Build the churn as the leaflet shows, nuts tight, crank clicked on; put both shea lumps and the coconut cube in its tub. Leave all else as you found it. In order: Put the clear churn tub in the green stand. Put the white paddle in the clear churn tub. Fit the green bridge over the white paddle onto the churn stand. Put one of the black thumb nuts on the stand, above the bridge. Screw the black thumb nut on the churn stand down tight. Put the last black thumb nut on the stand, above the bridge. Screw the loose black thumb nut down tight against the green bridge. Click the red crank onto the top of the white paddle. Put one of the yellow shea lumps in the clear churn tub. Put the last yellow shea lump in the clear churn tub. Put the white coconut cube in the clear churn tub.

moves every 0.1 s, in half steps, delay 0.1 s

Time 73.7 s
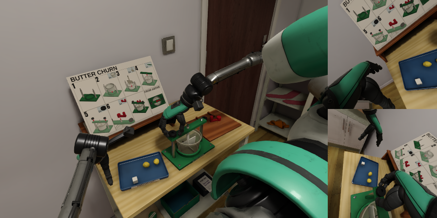C530 R499611392500600499400500508031t515526625i524571626m506572626r490540566l479539560e602549420 L438616354499600500560500420096t515512623i521394624m504394625r487393622l472396602e467570250

Rt500505500
R500500500500504500500t500503500
R500500500502518501500t500503500
R501500498502536501500t500505498i499495499m500495498l500500499
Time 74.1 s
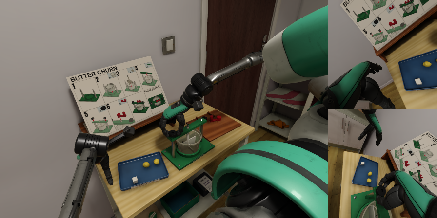C530 R499611392500600499401500514028t515530624i524572626m506572626r490540566l479539560e601548420 L438616354499600500560500420096t515512623i521394624m504394625r487393622l472396602e467570250

R499500497500544500500t502521493i498487497m500487496r500501498l500500498
R499498497500546500500t505534484i497479494m499480492r500500497l501500497
R499498497500548500500t506538481i497478493m499479492
R499498497500548500500t506538481i497478493r500500497l501501497
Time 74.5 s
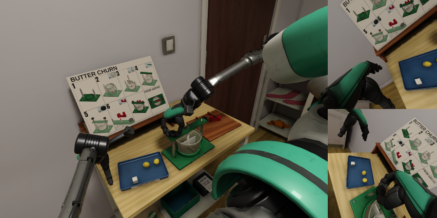C530 R499611392500600499411500546023t515532623i524569625m505569625r490540563l479539557e596545418 L438616354499600500560500420096t515512623i521394624m504394625r487393622l472396602e467570250

R499498497500548500500r500500497e463484480
R499498497500548500500l500500498
R498498499502546501500r500500497l500500498
R498498499500546500500
